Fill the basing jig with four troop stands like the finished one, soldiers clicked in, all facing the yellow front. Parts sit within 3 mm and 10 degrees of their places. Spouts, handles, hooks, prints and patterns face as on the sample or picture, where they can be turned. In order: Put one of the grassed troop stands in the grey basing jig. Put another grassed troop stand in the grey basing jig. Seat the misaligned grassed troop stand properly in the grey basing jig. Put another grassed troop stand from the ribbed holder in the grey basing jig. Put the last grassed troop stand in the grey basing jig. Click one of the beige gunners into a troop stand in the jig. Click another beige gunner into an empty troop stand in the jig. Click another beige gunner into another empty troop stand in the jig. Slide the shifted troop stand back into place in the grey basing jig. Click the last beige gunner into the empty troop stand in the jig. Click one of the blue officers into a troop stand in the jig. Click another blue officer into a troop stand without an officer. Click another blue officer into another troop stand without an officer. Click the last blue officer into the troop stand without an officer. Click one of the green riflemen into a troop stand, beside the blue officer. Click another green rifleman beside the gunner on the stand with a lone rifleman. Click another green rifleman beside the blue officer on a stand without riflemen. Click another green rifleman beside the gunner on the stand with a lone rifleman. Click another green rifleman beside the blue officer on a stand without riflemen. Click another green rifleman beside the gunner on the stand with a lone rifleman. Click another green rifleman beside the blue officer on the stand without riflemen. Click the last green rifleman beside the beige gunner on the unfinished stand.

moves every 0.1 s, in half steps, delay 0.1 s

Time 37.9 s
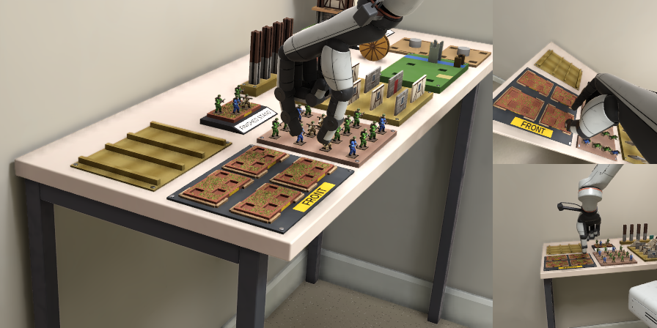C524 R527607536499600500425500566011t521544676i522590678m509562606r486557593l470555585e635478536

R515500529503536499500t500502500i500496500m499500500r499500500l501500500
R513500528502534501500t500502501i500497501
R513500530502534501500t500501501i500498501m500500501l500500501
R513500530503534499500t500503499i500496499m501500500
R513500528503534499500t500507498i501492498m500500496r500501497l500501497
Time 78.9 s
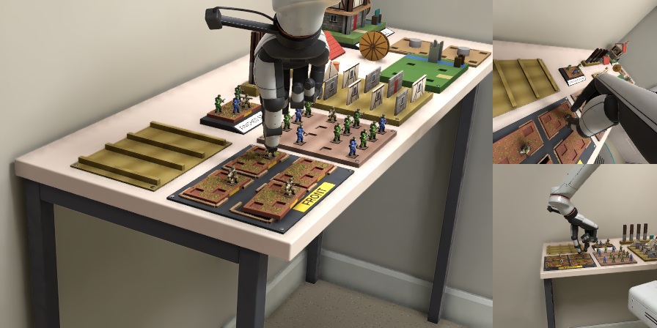C524 R513613543500600500496500600006t521547676i522586678m509562606r486557593l470556585e604494529

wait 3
Rt500501500i500499500l500500499
Rt500503499i500497499m500500496r500501497l500500497
Rt500501500i500499500m500500499r500501500l500500499
Rt500503499i500498499m500500498r500501498l500500498
Rt500502501i500498501m500500502r500500502l500500502
Rt500503501
R501498503t500502501i500498501
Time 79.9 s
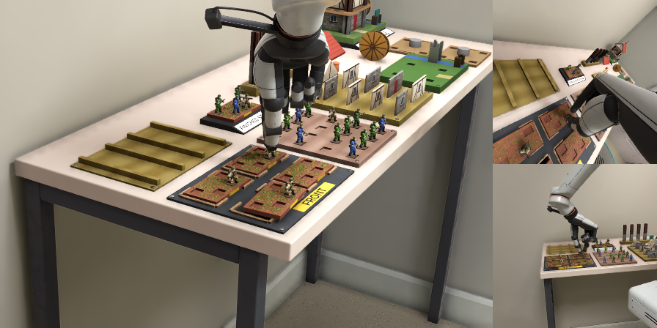C524 R513613543500600500496500600000t521551677i522582678m509562605r486557594l469556585e604494529

Rt500505500i501495500
R502498501t500506500i501494500
Ri501494500
Rt500505500i500495500
Rt500504498i500496498m500500499r500500499l501500498
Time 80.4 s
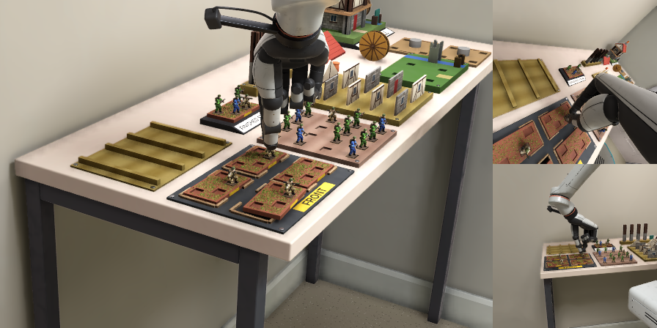C524 R512613543500600500496500600000t521557677i523576679m509562605r486557594l469556585e604494529

Rm500500496r500500496l501500496
R502500501t501506498i501494498m500499495
R502502501m500500495r500500496l500500496
Rt500504500m500500496r500501497l500501497
R504504502m500501497r499501497
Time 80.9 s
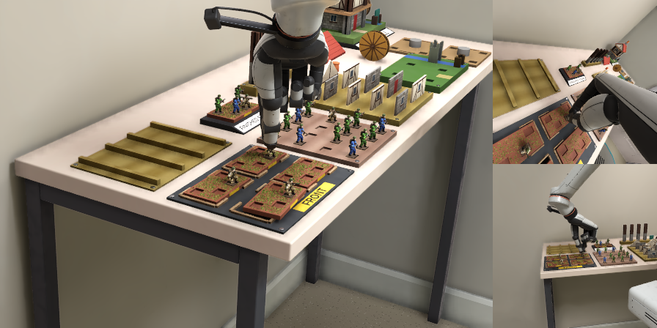C524 R512613542500600500496500600000t521559677i524573678m509562599r486558588l470556579e604494529

R505510503r499501498
R505512503m500500499l500500499
Rr500501499
R508510502
hold
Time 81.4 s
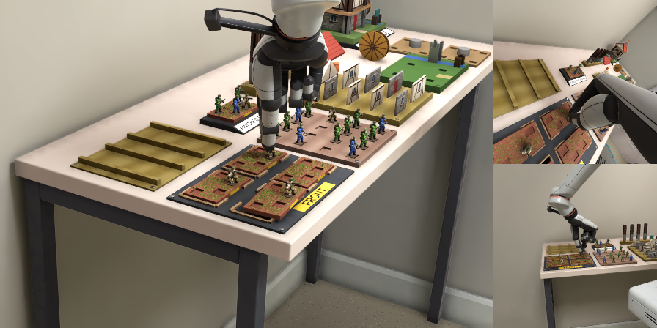C524 R512614542499600500496500600000t522558677i524573678m509562597r486558586l469557578e603494529

hold
R510504502t500503499i500498499
R510496502t499500500i500501500
R508482502t500499500i500501500
R507470499500498500500t500499500i500502500
R503466488500490500500t500498500i500503500
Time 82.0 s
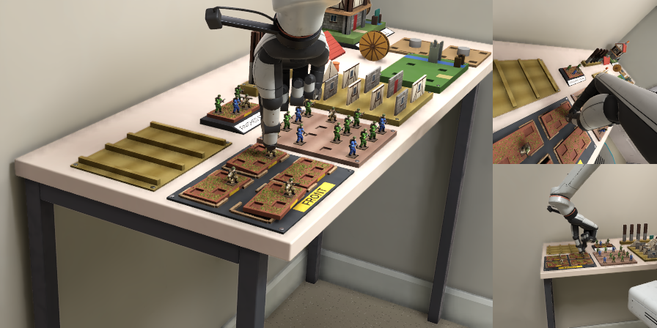C524 R513612542500600500496500600000t522557677i524574678m509562597r486559586l469557578e606493529

R501472478500482500500t500493499i499508500m500500504r500500503l500500502
R502486468500472500500t499488499i498513500m500500506r500498504
R502494461500466500500t499484499i498517500m500499505r500498505l500500504
R505498456500464500500t499483500i498518500m500500503r500499504
R504498458500464500500t500483500i499519500m499500502r500500503
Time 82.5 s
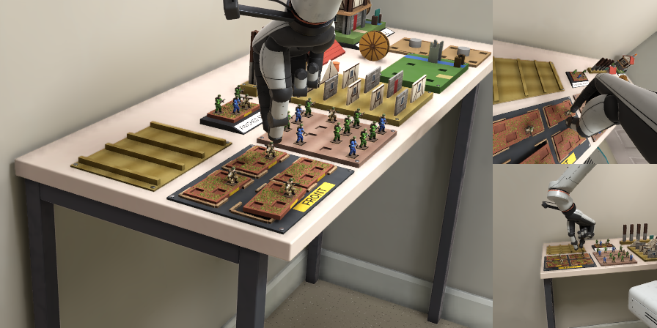C524 R513607534500600500472500596012t521542676i522590678m509562603r486557591l469557581e612489528

R502498457497464501500t500487500l501500502
R503498455497462501500m500500502r500500501
R504498458497464501500m500500501l501499501
R502496457499464502500l501499501
R502498457499464502500
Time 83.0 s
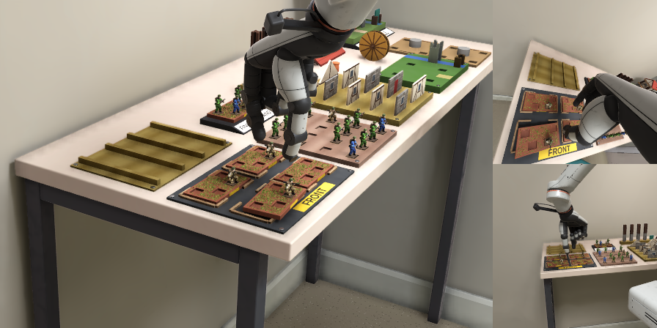C524 R513607522500600500441500581036t521527676i521606678m509562605r486557593l470556584e618486527

R503498455497462501500
R504498458498464499500
R504498458498464499500
R501502459497466501500
R503508464497468501500
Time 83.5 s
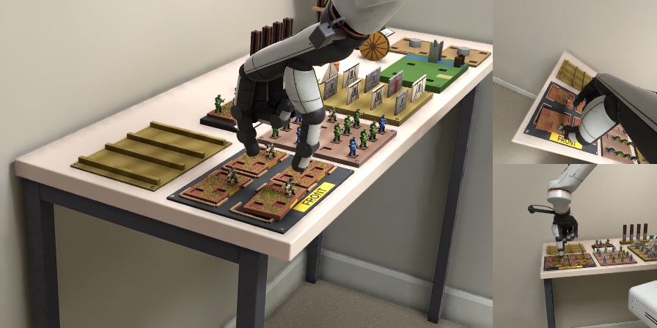C524 R513608508500600501415500552036t521526676i521606678m509562605r486557594l470556584e622484527

R504526473497476501500
R502542481497484501500
R503548493
R502540501
R501522503499500502500
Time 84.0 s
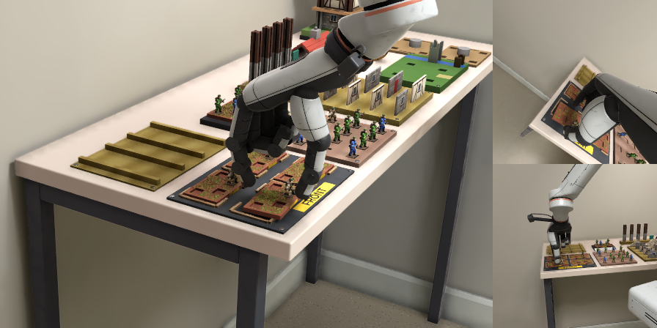C524 R513617503501600500408500540036t521526676i521606678m509562605r486557594l470556584e617486525

R501508503
hold
hold
hold
Rt500505500i500496500
hold
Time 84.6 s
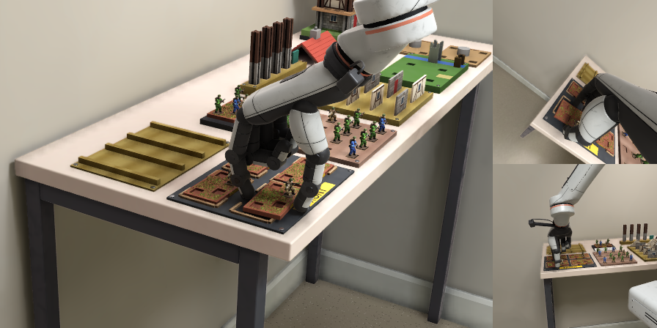C524 R513619503500600500408500540033t521529676i521604678m509562605r486557594l470556584e617486524

Rt500505500
Rt500501500i500500501
Rt500503500i500496500m500500498r500501498l500500498
Rt500504499i500494499m500499495r500500496l500500496
Rt501507499i501492498r500500496l501500496
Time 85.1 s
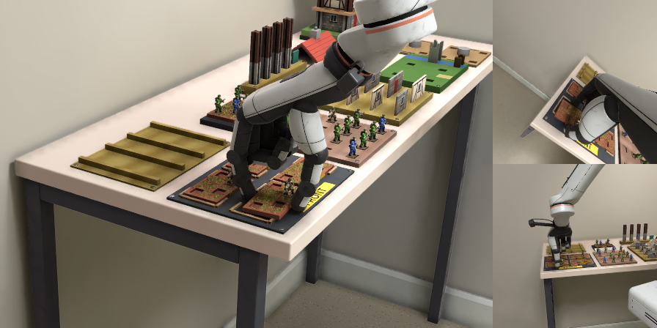C524 R513619503500600500408500540030t521531677i521603678m509562603r486557592l470556582e617486524

Rm500500495r500500496l501501496
Rm500500495r500500496l501501496
Rr500501496
Ri500495500m500500496r500501496l500501497
R501498503500502500500
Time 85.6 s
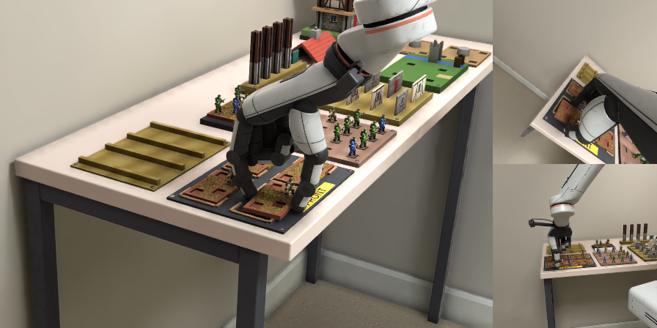C524 R513619503500600500409500541029t521531676i522602678m509561595r486557585l470557576e617486524

R497498503500504500500m500501497r499501497l500501498
R495498502500506500500
R492498503500510500500m500502498r499502498l500501499
R492498503500510500500
R495500502500508500500
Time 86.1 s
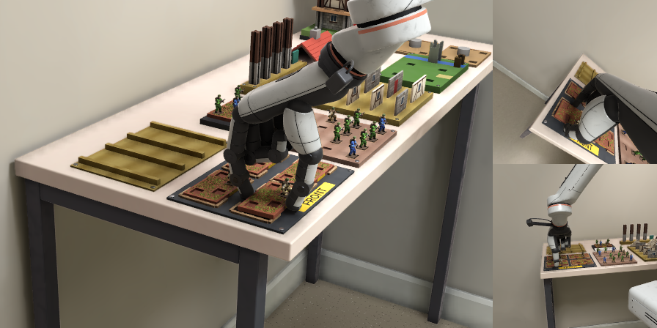C524 R511619503500600500412500547030t522531676i521602678m509563592r486559582l469559574e615488523

R497500501
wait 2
Rt500505500i501493499r500501499
hold
Ri501493499
Rt499503499i500494499
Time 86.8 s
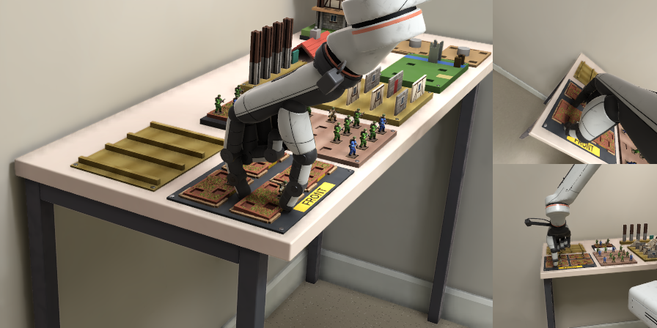C524 R511619503500600500412500548027t522535677i522601678m509563592r486560581l469559574e614488523

Rt500501500i500497500
Rt501500500i501500500
Rt500499500i500501500
Rt500498500i500502500
Rt500497500i500502500
Rt500497500i500503500
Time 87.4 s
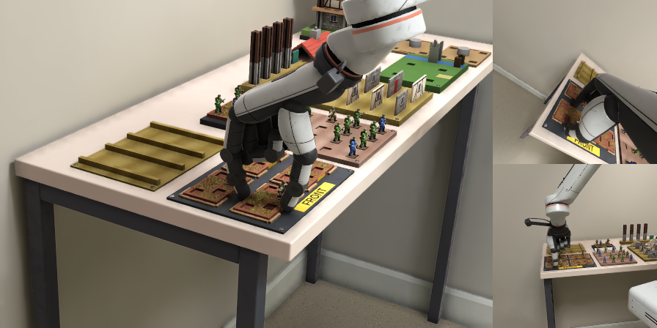C524 R511619503500600500412500548029t522533677i521603678m509563592r486560581l469559574e614488523

Rt500495500i500506500m500499505r500498503l501498503
Rm500499508r500498506l500498505
Ri500505500m500499510r500499505l500499505
Rm500499508r500500503l500500504
Rt500499500m500500505r500500503
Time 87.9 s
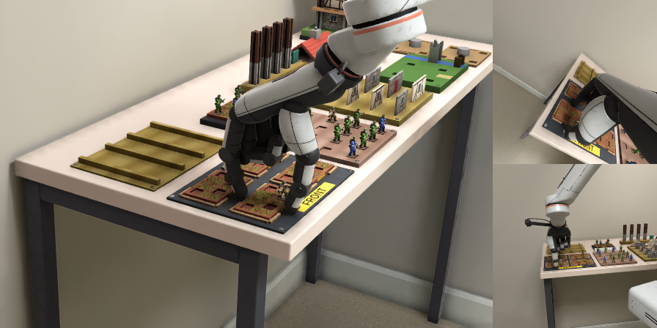C524 R511619503500600500412500548036t521528677i522608678m509562603r486558587l469557580e614488523

R501498503l501500502
R501488503m500500501r500500503l501500502
R502474501m500500501r500500503l500500502
R505456504500502500500t500506500i500495500r500499504l501499503
R505442513500504500500t500511500i500489500
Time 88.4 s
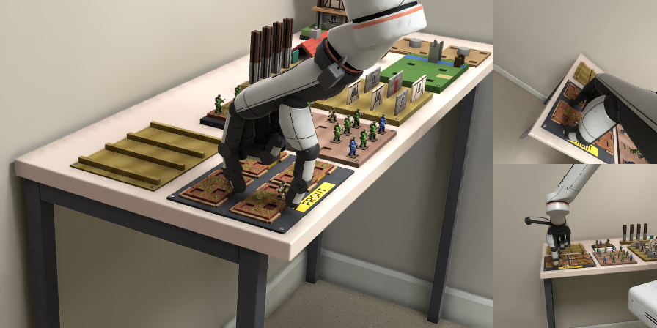C524 R511614504500600500413500549036t521528677i522608678m509562605r486558592l469556583e617486524

R512446532500510500500t500512500i500488500
R522468558500520500500t500511500i500488500
R530490580500528500500t500510500i500488500
R534496595502532501500t500509500i501488500
R536498598503534499500t500502499i500496499m500500499r500500499l500500499
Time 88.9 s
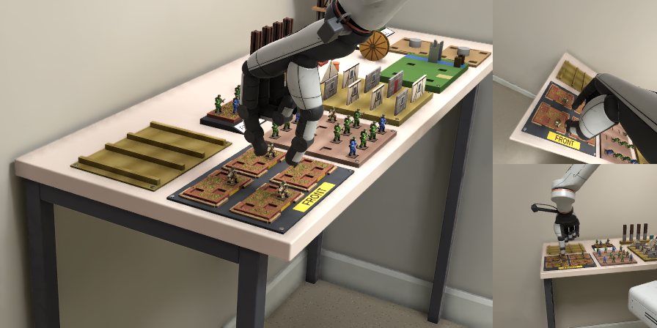C524 R517607520499600500424500565008t522546677i522589678m509562605r486557594l470556585e625482530

R537500601503536499500t500499500i500498500m500500501r500500501l500499500
R538500603503536499500t500499500i500499500m500500501r500500501
R538500603504536500500t500504499i500495499m500500498r500500499l500500499
R537498603504536500500t500501500i500498500m500500499r500500499l501500500
R537498603504536500500i500499500
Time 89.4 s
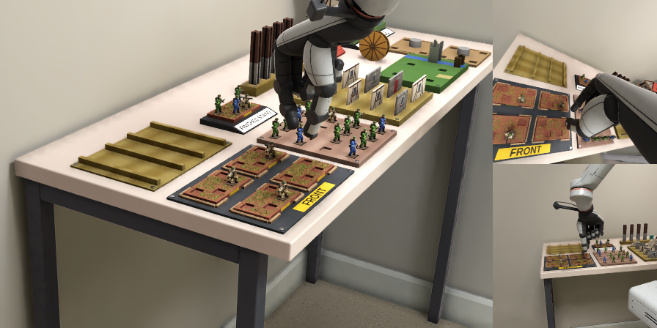C524 R527607548499600501450499587004t522548676i522584677m509562604r486557593l470555584e629480536

R536500600503536499500t500503499i500497499m500500498r500500498l501501498
R537500603502536501500t500499500i500501500m500500501r500500501l500501500
R537500601504536500500t500502500i500498500m499500500r499500500l500500499
R536500600504536500500t500503499i500496499m500500496r500501496l500500497
R531502591504532500500t500504499r500500496
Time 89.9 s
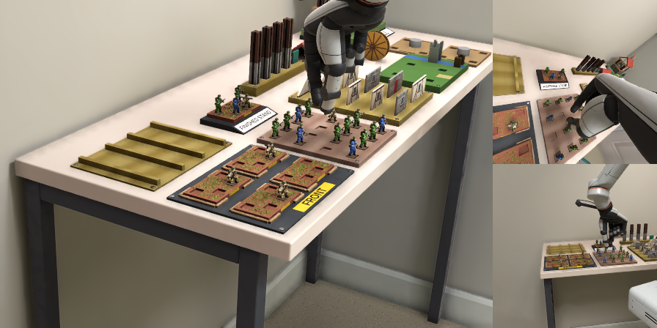C524 R535607573499600502478498598003t522548676i523583678m509562604r486557593l470556583e629480542

R529506577504526500500t500498501i500502501m500500502r500500502l500500502
R520506549503518499500t500500501i500501500m500500503r500500502l501500502
R510506527503510499500t500502500i500499500m500500497r500501497l501501498
Rt500500501i499503501m500500502r500500502l500500501
Rm500500503r500500503
